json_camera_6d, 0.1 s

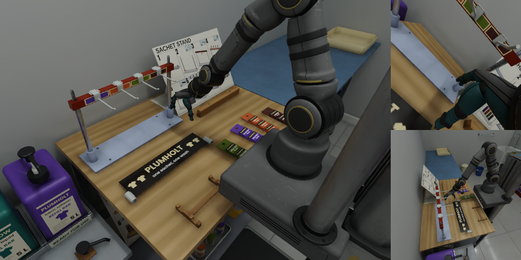R -51 -66 904, -8 77 64, -74 -47 48, 81, tips 12 -11 103, 18 90 104, 3 89 105. Base. Camera 628, 4 -78 -63
{"arm": {"position": [-0.051, -0.066, 0.904], "rotation": [-0.666, 0.436, -0.606, -0.742, -0.470, 0.478], "gripper": 0.081, "thumb": [0.012, -0.011, 0.103], "index": [0.018, 0.090, 0.104], "middle": [0.003, 0.089, 0.105]}, "base": [0.000, 0.000, 0.000]}

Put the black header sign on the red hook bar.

{"arm": {"position": [-0.068, -0.006, 0.877], "rotation": [-0.666, 0.443, -0.600, -0.743, -0.464, 0.482], "gripper": 0.081, "thumb": [0.013, -0.011, 0.103], "index": [0.018, 0.090, 0.104], "middle": [0.003, 0.089, 0.105]}, "base": [0.000, 0.000, 0.000]}
